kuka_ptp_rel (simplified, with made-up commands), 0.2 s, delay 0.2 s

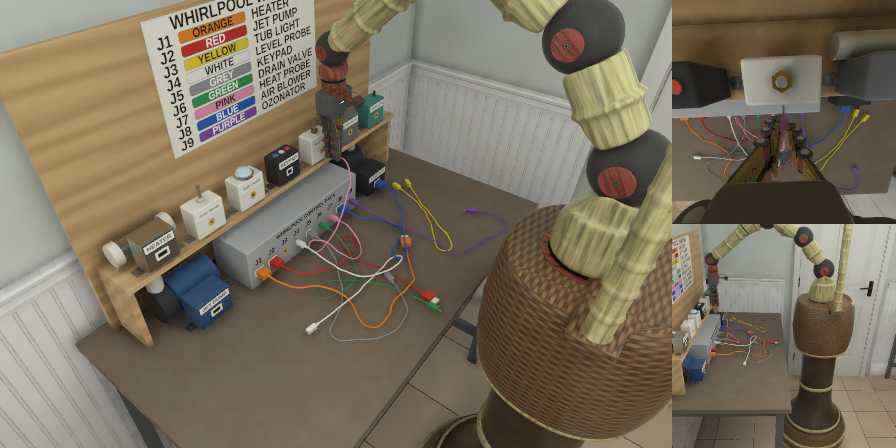R joints 6 37 19 75 0 49 -6, 714 -74 1089, -2 -1 -100, 0 -100 1, 11. Torso joints 414. Base. Camera -1 813 1777, 48 -60 -64, -78 -62 -1

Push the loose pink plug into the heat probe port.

PTP_REL {A1 0.01, A2 0.08, A3 0.05, A4 -0.16, A5 -0.03, A6 -0.68, A7 -0.73}
GRIP(0.0)
